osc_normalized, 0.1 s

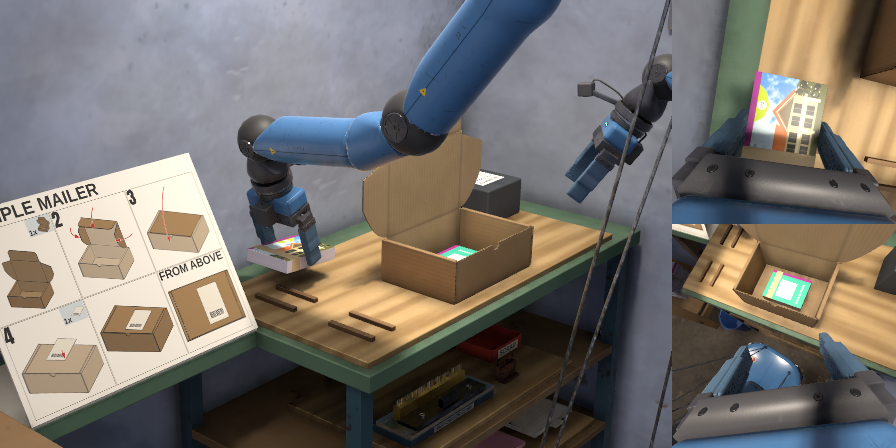R 286 -127 1047, 44 37 -82, 64 -77 0, 94. L 610 226 921, 6 -31 -95, -98 -17 0, 91. Base. Camera -796 1323 1606, 72 -61 -34, -65 -76 0

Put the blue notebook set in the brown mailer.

[0.000, 0.000, 0.000, 0.000, 0.000, 0.000, -1.00, 0.000, 0.004, 0.008, 0.000, 0.000, 0.000, -0.74, 0.000, 0.000, 0.000]
